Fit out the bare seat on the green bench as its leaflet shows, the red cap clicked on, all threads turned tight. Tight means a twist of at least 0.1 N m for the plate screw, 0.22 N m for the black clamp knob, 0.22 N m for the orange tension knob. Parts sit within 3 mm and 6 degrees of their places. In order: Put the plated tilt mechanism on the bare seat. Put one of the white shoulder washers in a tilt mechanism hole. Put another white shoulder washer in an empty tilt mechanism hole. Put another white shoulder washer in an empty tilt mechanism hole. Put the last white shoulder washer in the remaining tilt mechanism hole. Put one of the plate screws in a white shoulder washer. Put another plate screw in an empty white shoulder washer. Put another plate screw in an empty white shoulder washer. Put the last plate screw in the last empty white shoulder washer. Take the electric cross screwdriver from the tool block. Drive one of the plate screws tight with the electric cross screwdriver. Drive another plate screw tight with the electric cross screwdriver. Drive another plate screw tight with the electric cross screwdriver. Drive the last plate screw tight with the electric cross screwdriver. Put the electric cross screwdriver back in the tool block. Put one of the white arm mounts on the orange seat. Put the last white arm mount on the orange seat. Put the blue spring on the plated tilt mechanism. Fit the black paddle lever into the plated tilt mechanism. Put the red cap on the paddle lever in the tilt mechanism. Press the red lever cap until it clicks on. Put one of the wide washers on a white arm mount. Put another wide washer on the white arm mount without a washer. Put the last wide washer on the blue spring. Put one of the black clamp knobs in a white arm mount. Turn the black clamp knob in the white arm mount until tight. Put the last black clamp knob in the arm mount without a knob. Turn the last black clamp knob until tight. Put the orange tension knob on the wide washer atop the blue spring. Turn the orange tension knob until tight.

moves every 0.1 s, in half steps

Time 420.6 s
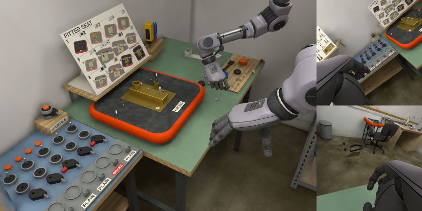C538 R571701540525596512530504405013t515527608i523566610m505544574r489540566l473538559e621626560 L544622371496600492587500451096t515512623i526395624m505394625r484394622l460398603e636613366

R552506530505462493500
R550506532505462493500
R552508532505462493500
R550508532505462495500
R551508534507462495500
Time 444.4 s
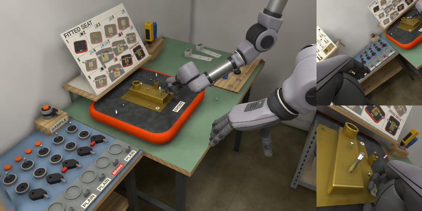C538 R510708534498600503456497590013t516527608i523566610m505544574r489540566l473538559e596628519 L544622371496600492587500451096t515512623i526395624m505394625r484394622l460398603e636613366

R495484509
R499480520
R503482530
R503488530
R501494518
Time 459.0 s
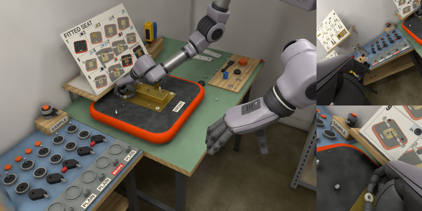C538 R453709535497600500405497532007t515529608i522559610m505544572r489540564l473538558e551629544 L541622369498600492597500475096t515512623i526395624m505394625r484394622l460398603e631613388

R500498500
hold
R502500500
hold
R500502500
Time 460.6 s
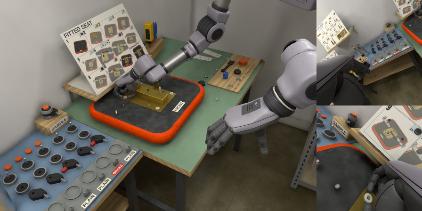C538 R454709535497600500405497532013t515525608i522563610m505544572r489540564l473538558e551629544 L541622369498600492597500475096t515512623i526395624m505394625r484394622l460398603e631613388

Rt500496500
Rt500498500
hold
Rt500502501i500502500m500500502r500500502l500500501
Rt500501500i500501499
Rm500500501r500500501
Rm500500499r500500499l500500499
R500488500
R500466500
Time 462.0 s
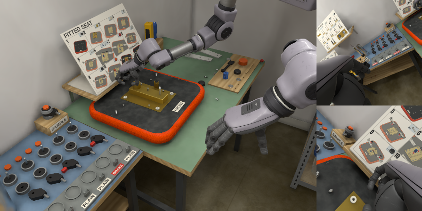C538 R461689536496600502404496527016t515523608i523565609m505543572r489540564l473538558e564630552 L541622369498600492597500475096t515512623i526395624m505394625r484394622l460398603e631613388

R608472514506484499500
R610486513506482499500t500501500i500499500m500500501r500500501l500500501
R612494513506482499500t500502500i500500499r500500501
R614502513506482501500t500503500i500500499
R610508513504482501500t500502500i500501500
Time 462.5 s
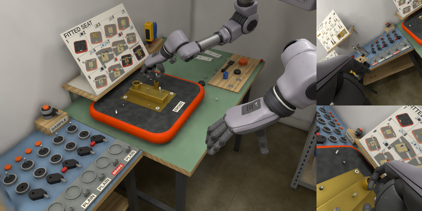C538 R491685539495600507401494512014t515526609i523566609m505543574r489540566l473537559e593627561 L541622369498600492597500475096t515512623i526395624m505394625r484394622l460398603e631613388

R612512513504482499500
R612514513506484501500
R612518513506484501500
R610524513504484501500
R608526516504482501500
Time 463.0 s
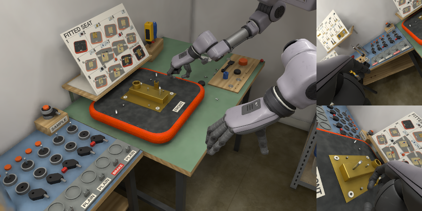C538 R520689543492599512400493496013t516527608i523566609m505543574r489540566l473537559e620615564 L541622369498600492597500475096t515512623i526395624m505394625r484394622l460398603e631613388

R606530514504484501500
R604534514504484501500
R606538514505484503500
R602544513503484504500
R597554512502484502500
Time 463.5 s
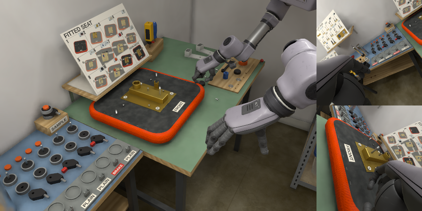C538 R548698546488598516402491480013t515527608i523566609m505543574r489540566l473537559e633601572 L541622369498600492597500475096t515512623i526395624m505394625r484394622l460398603e631613388

R585558512502486500500
R571562510500488500500
R546556506498492500500
R521544504
R505526503
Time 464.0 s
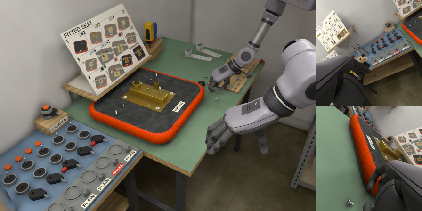C538 R565712548486598516405491472013t515527608i523566609m505543574r489540566l473537559e629601577 L541622369498600492597500475096t515512623i526395624m505394625r484394622l460398603e631613388

R500516502
R500510500
hold
hold
hold
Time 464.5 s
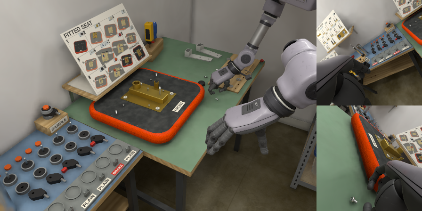C538 R565715548486598516405491472013t515527608i523566609m505543574r489540566l473537559e628603577 L541622369498600492597500475096t515512623i526395624m505394625r484394622l460398603e631613388

R500502498509500505500t500502500i500497500
R501504496516500507500t500504500i500496500
R503506493518500511500t500504500i500496500
R503508495520502513500t500499500i500500501
R501508496520502513500t500499500i500501500r500500499l500500499
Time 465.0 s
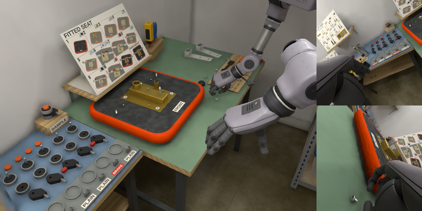C538 R565716548478593530405487471009t515529608i522563610m505543574r489540566l473537559e629605570 L541622369498600492597500475096t515512623i526395624m505394625r484394622l460398603e631613388

R503506493520502511500i500499500r500500499l500500501
R501506496520502513500t500501500i500499500r500500501l500500501
R503508495520502513500r500500499l500500499
R501510496520502513500t500502500i500499500r500500501l500500499
R501510496520504511500r500500499
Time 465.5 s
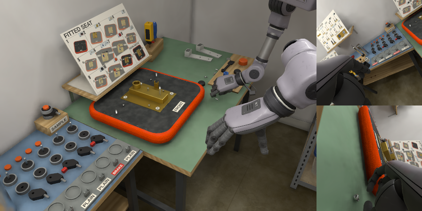C538 R565718547469582547407482470008t516530609i522562610m505543574r489540566l473537559e628610561 L541622369498600492597500475096t515512623i526395624m505394625r484394622l460398603e631613388

R501508496520504511500m500500499
R503508495520504513500m500500501r500500501l500500501
R504510497520504513500t500501500m500500501r500500501
R501510496520504511500
R501510496520504511500
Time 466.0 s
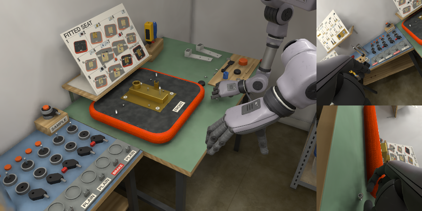C538 R566719547462568563408477469006t516531609i522561609m505543574r489540566l473537560e622616553 L541622369498600492597500475096t515512623i526395624m505394625r484394622l460398603e631613388

R501512496518504511500
R502518498512502508500
R500522498507502503500
R500516500
hold
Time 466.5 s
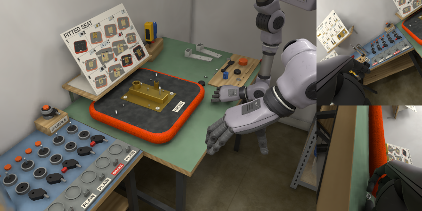C538 R566723546460561569408475469005t514532608i522561609m505543574r489540566l473537560e613622547 L541622369498600492597500475096t515512623i526395624m505394625r484394622l460398603e631613388

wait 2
Rt502502500i500497500
Rt502504500i500495500
hold
Rt501504500i499495500
R503504504500500500500i500495500
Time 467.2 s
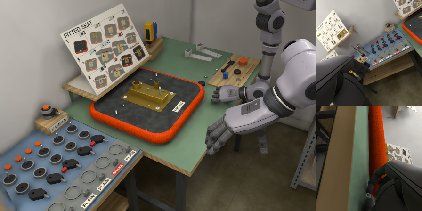C538 R565723546460561568408475469000t515535608i522558610m505543574r489540566l473537560e613622547 L541622369498600492597500475096t515512623i526395624m505394625r484394622l460398603e631613388

Rt501498500i500497500
Rt501498499i500499499m500500499r500500499l500500499
Rm500500498r500500498
R505504503t501501500i500499500
Ri500498500l500500499
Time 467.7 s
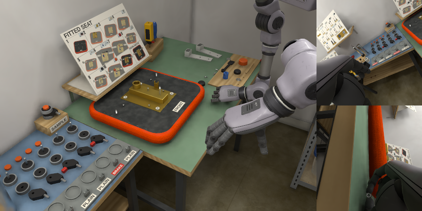C538 R565723546460561568408475469001t515535607i522558609m505543573r489540565l473537559e612623546 L541622369498600492597500475096t515512623i526395624m505394625r484394622l460398603e631613388

hold
hold
R505502503
hold
R503500504
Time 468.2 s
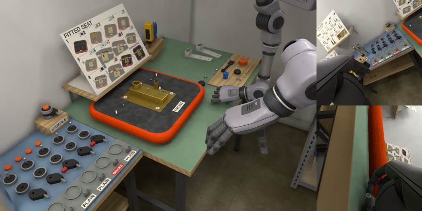C538 R565723546460561568408475469000t515536608i522558610m505543573r489540564l473537558e613623547 L541622369498600492597500475096t515512623i526395624m505394625r484394622l460398603e631613388

R502498502
R502496502
R500496500m500500499
R500496500t500501500
R500496500
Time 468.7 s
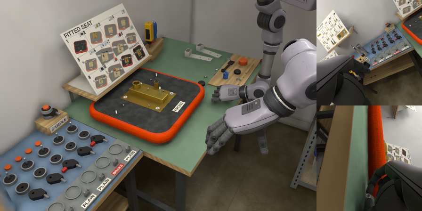C538 R566722546460561569408475469000t516535608i522557610m505543572r489540564l473537558e614622547 L541622369498600492597500475096t515512623i526395624m505394625r484394622l460398603e631613388

R500496500
hold
hold
hold
R500488500
R498472500
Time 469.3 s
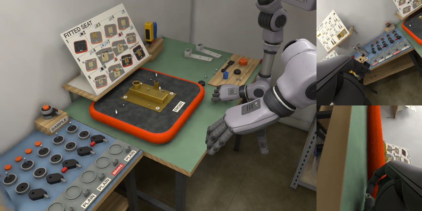C538 R566721546460561569408475469000t516535608i522557610m505543572r489540564l473537558e616621548 L541622369498600492597500475096t515512623i526395624m505394625r484394622l460398603e631613388

R492452501498496498500
R480434501495492497500
R460422505493484495500
R442418504489478496500
R428420504489474494500
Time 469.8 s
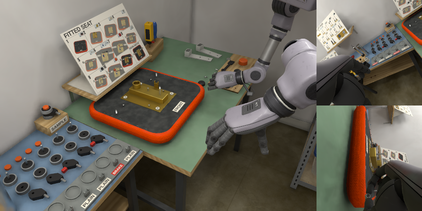C538 R557703547456566561411477461000t516535608i522557610m505543572r489540564l473537558e631608558 L541622369498600492597500475096t515512623i526395624m505394625r484394622l460398603e631613388

R422426505488470490500
R416428504486468488500
R414434505486468488500
R411440503488468488500
R409442504488468488500
